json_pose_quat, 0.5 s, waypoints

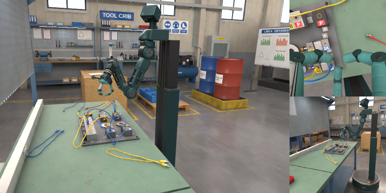R 437 70 1026, 17 -3 -98, -67 -74 -9, 25, tips 0 -21 137, 18 10 136, -18 10 136. Base. Camera 682 1664 1414, -33 -91 -24, -94 33 2
{"arm": {"position": [0.437, 0.070, 1.026], "rotation": [0.017, -0.927, 0.364, -0.087], "gripper": 0.025, "thumb": [0.000, -0.021, 0.137], "index": [0.018, 0.010, 0.136], "middle": [-0.018, 0.010, 0.136]}, "base": [0.000, 0.000, 0.000]}

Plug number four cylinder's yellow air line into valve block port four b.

{"arm": {"position": [0.574, -0.018, 1.012], "rotation": [-0.143, -0.887, 0.418, -0.137], "thumb": [0.000, -0.021, 0.136], "index": [0.018, 0.011, 0.136], "middle": [-0.018, 0.011, 0.136]}}
